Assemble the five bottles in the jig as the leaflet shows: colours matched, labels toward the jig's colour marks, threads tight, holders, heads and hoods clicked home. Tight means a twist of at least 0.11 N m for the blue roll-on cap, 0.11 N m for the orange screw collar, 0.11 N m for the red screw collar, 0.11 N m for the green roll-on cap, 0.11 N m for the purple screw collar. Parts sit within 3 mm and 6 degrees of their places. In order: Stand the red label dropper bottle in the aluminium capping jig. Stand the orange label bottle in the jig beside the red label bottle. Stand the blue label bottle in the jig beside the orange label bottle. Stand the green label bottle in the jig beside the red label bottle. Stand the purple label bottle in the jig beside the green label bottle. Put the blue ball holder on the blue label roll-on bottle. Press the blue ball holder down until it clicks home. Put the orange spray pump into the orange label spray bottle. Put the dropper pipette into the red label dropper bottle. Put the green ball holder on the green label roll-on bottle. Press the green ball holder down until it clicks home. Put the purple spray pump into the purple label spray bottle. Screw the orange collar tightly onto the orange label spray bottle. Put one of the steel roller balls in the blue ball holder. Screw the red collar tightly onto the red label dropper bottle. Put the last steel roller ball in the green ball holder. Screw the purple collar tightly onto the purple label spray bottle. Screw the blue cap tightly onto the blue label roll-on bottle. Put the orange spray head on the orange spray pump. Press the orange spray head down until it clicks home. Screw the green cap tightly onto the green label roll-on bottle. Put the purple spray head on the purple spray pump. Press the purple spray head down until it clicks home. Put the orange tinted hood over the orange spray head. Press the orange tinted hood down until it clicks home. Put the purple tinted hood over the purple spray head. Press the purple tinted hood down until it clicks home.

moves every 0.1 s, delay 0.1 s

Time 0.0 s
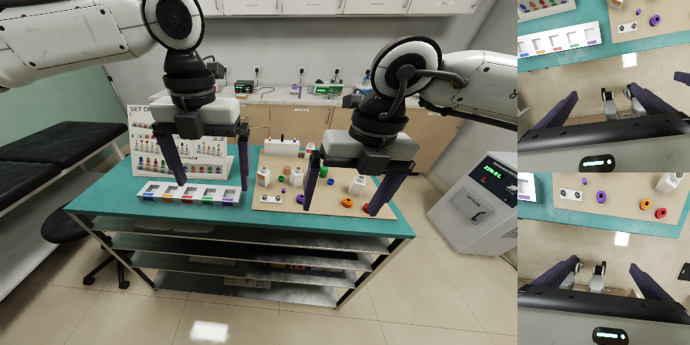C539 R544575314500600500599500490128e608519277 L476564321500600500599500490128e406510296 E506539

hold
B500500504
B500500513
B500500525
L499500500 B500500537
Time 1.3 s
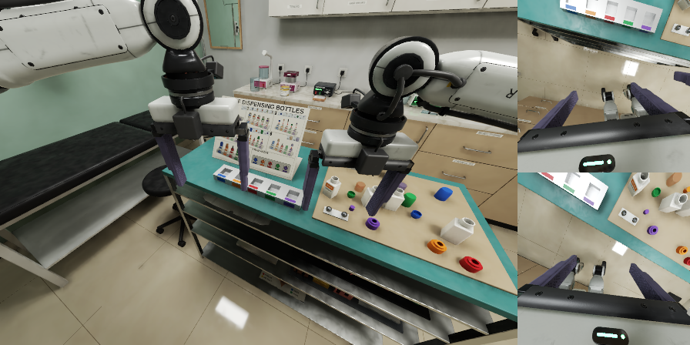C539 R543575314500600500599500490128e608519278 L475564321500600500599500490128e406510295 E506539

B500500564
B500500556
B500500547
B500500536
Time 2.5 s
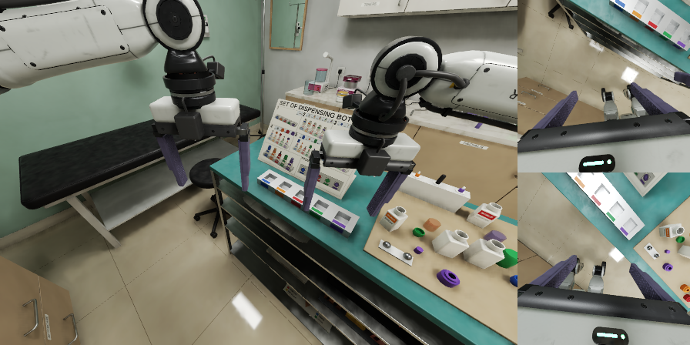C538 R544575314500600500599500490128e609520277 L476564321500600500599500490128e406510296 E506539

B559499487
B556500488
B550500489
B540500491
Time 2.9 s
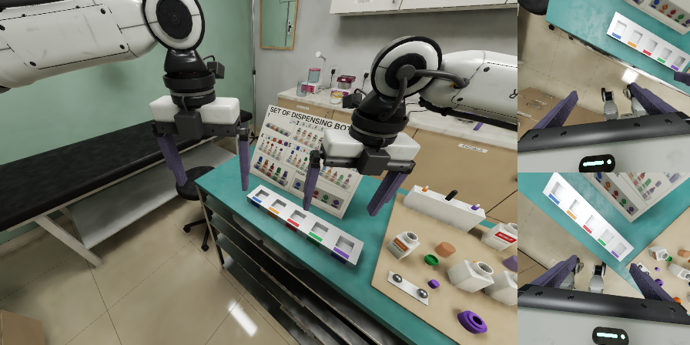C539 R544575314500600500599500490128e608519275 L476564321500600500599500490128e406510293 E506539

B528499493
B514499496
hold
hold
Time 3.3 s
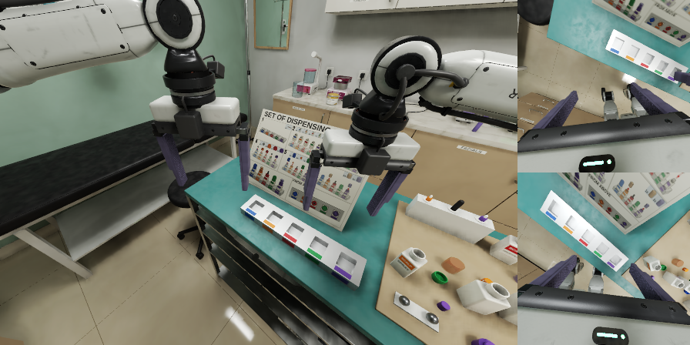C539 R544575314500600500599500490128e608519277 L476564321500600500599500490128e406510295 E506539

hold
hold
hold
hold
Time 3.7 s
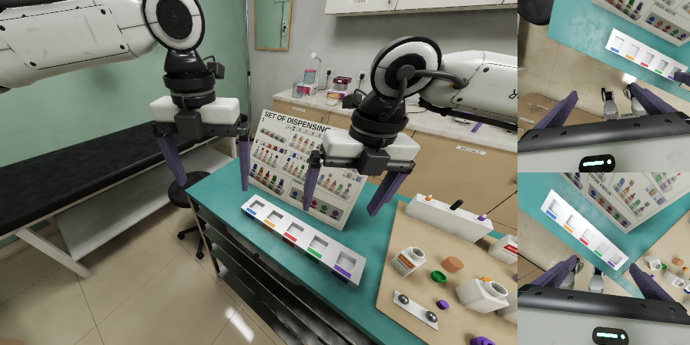C539 R544575314500600500599500490128e608520277 L476564321500600500599500490128e406510296 E506539

hold
E490502
E465506
E432512
E402517
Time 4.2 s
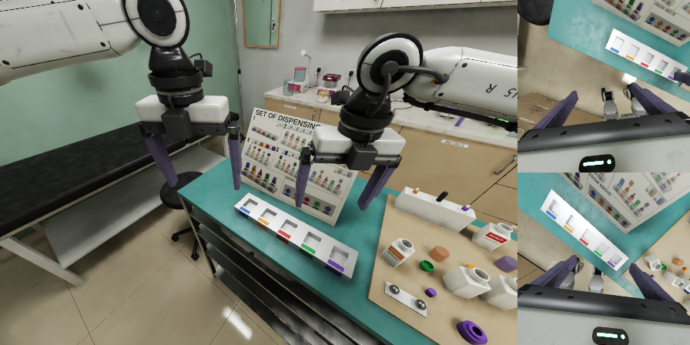C540 R528575321500600500600500508128e598519296 L460564316500600500600500508128e396509278 E496541

E384520
E383519
E401516
E434511
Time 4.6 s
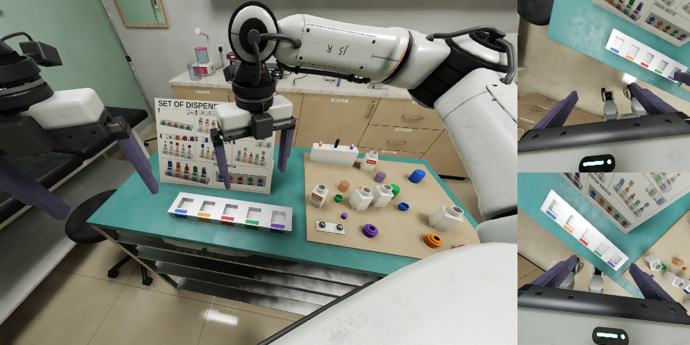C545 R484573324500600500585500553128e558517335 L426562289500600500585500553128e386508226 E469545

hold
hold
hold
hold
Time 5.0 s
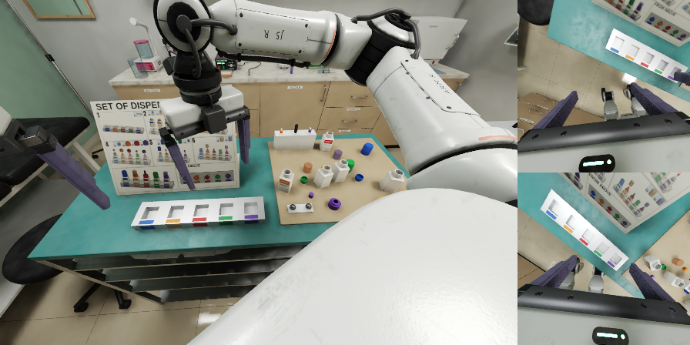C546 R477573323500600500581500559128e550517339 L422562283500600500581500559128e387507217 E464546

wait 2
R504501503500503500500 L497500494
R509502507500506500460 L493500486
R516504513500511500460 L487500474
R522505518500515500460 L482500464
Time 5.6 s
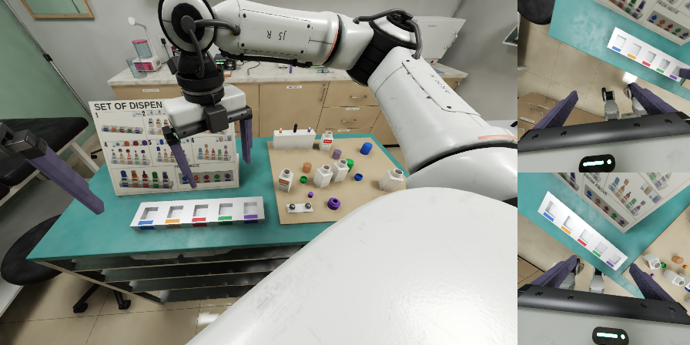C546 R480574325500600500584500554128e554518339 L419562278500600500581500559128e385509211 E464546

R525506521500517500460 L479500459
R526506522500518500460 L478500457
R526506522500519499470 L478500456
R526506522500519499500 L478500456e498512453
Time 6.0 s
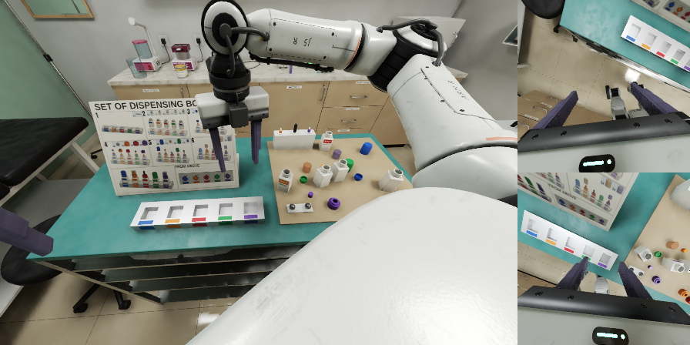C546 R491576335499600500596501529054e566521339 L410562260500600501581499559128e380514190 E464546

R526506522500518500500 L478500458e501512455
R526506522500518500500 L480500461
R526506522501518499500 L485500471
R526506522501518499500 L491500482
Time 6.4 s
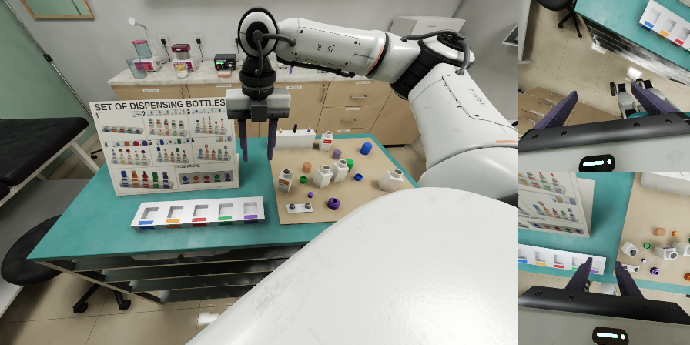C546 R502579344500600500600500501054e577525336 L401562242500600501581499559128e381521173 E464546

R526506523500518500500 L496500492
R526506523500518500500e519502492
R526506522500518500500
R525505522500519500500
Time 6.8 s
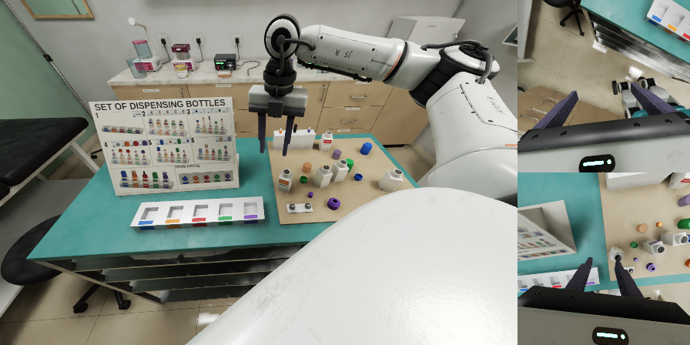C546 R515582355500600500595500470054e586526333 L400562239500600500581500559128e382521171 E464546

R525506522500519499500
R526506522501518499500
R526506522501518500500
R526506522500518500500
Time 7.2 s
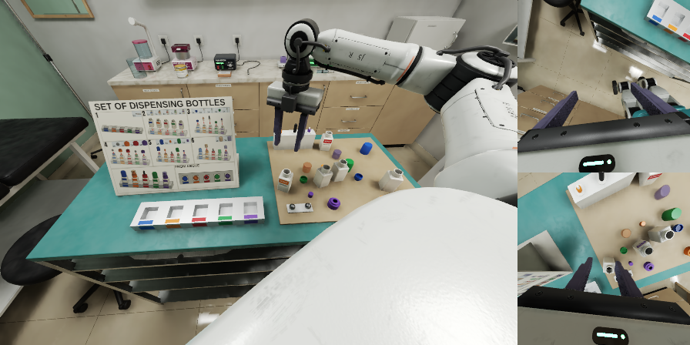C546 R526584365500600500583500444054e592529330 L400562239500600500581500559128e382521171 E464546

R526506522500518500500
R526506522501518499500
R525506522501518499500
R526506522500518500500
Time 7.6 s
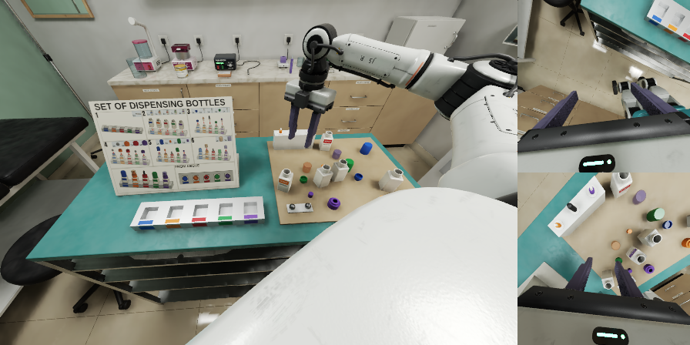C546 R538587375500600500564500423054e595531328 L400562239500600500581500559128e382521171 E464546

R526505522500518500500
R525505522501518500500
R525506522501518500500
R526506522500518500500
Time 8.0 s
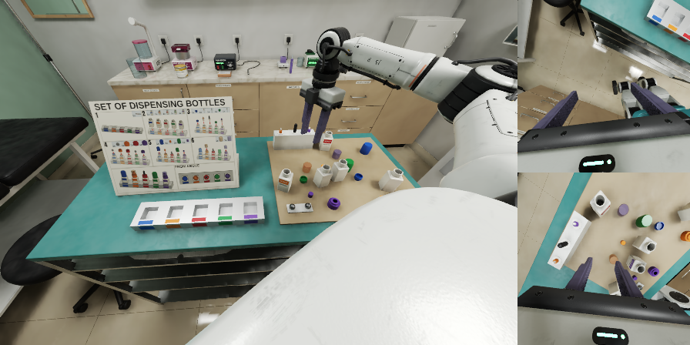C546 R549590385500600500540500408054e597532327 L400562239500600500581500559128e382521171 E464546

R526506522500518499500e498496500
R526506522501518499500e498497501
R525505523501518500500
R526507522500518500500
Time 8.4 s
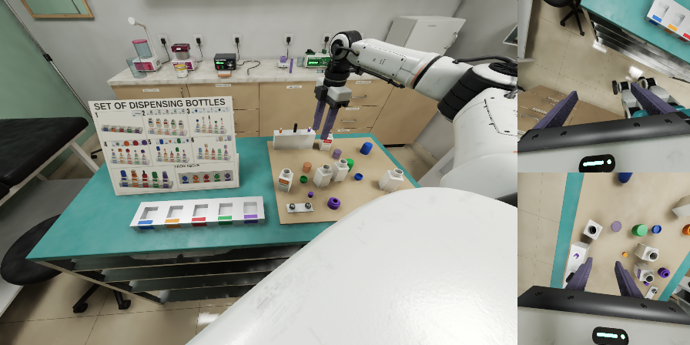C546 R559592394500600500517500401054e595531328 L400562239500600500581500559128e382521171 E464546

R525506521501518499500
R523505520501517499500
R518504515501512500500
R512503510501508500500
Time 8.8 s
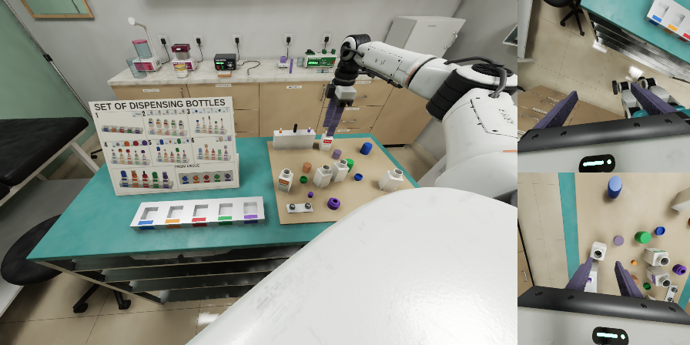C546 R570595403500600500490499400054e591532331 L400562239500600500581500559128e382521171 E464546

R505501505
hold
R500500500
hold
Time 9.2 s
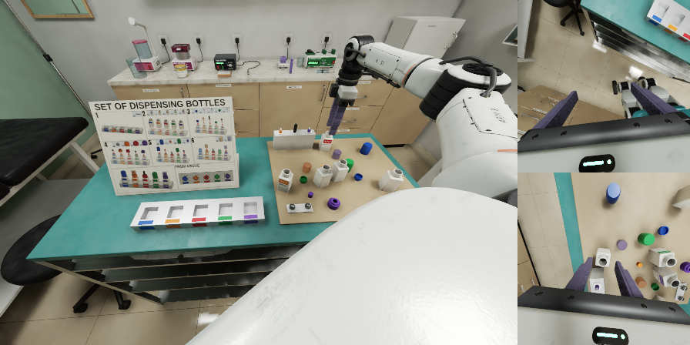C546 R572595404500600500486500401054e590532331 L400562239500600500581500559128e382521171 E464546

hold
hold
hold
R499507501499500500500
R499515502
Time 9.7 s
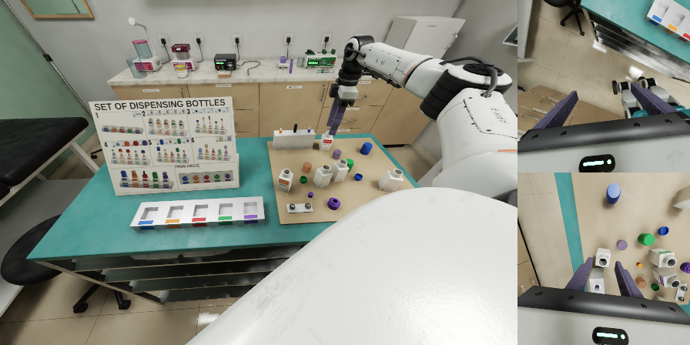C546 R572596405500600500486500401054e590532332 L400562239500600500581500559128e382521171 E464546

R500524502
R500528501
R500524500
R500516500
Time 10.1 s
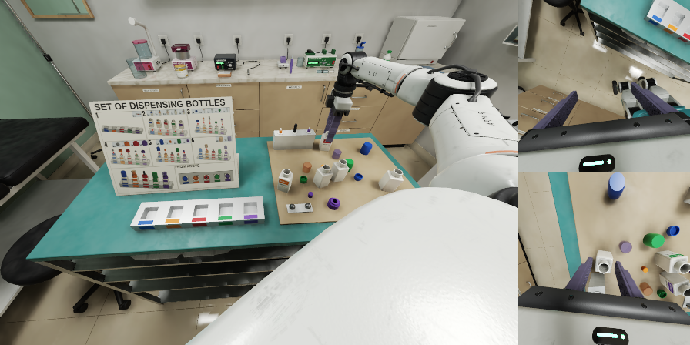C546 R572607405500600499486499401054e589536332 L400562239500600500581500559128e382521171 E464546

R500507500
hold
R500500500
R500500500500500500482
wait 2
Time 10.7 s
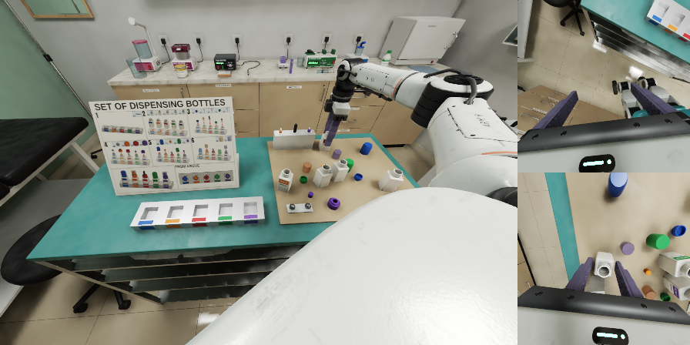C546 R572609405500600500486500401054e589536332 L400562239500600500581500559128e382521171 E464546

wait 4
R500500500500500500496
hold
hold
R499492498
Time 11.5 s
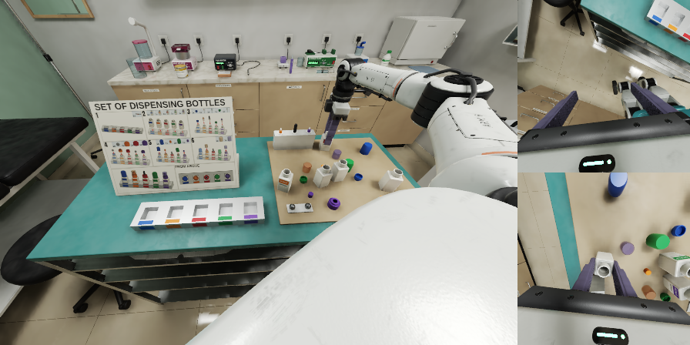C546 R572609405500600500486500401040e589536332 L400562239500600500581500559128e382521171 E464546

R497484495
R492477483500499500500
R485474471500498500500
R480474464500498500500
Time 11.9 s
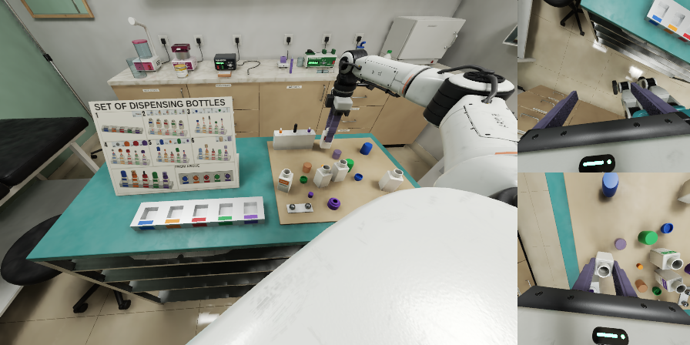C546 R567598396500600501488501401040e596534328 L400562239500600500581500559128e382521171 E464546

R475477461499498500500
R472478461
R470477463499498501500
R468477465499498501500
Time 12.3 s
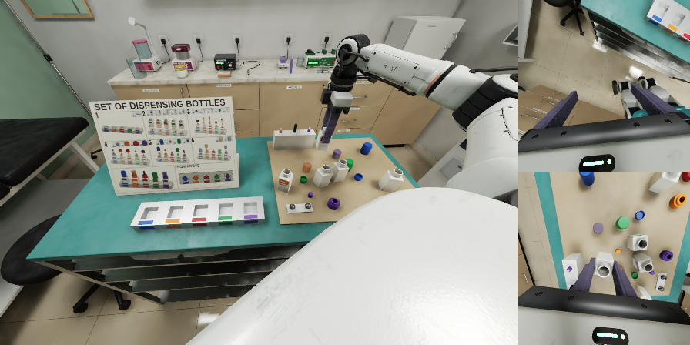C546 R555588379500600501491501400040e603533323 L400562239500600500581500559128e382521171 E464546

R466479465498498500500
R462484466498498500500e494493504
R460490467499498500500e491493507
R458495468499498500500e488493509
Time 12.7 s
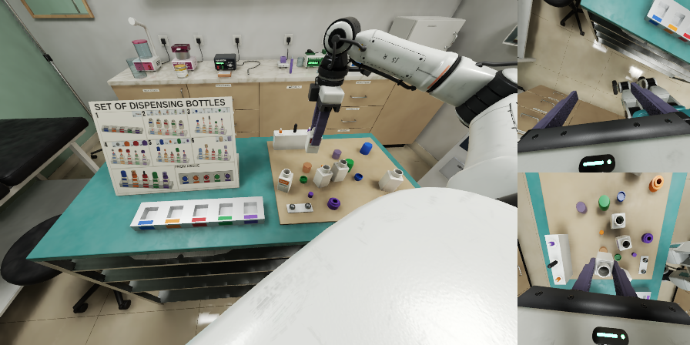C546 R541582366501600500493500400040e601531324 L400562239500600500581500559128e382521171 E464546

R457500468499498501500
R456500470499498501500
R456500472499497501500
R455500473
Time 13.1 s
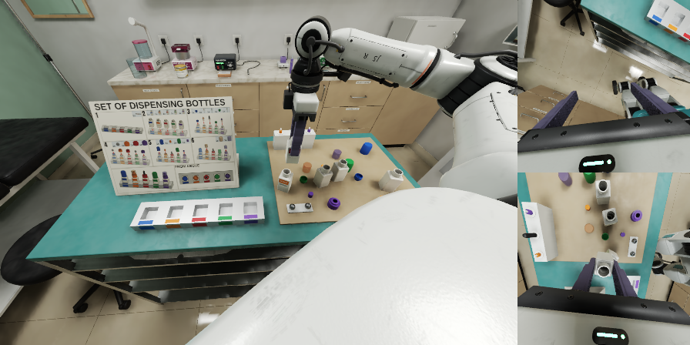C546 R522582353500600500497500400040e592528330 L400562239500600500581500559128e382521171 E464546

R455501474500498500500e469489515
R455503475500498500500
R454506476500498501500
R454510478500498501500
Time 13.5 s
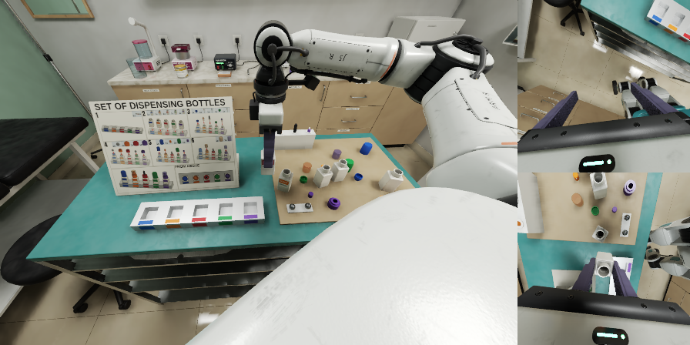C546 R499584340501600500500500400040e576524337 L400562239500600500581500559128e382521171 E464546

R455514479500498501500
R455515479500497501500
R454515480
R454515481500498501500e454500502
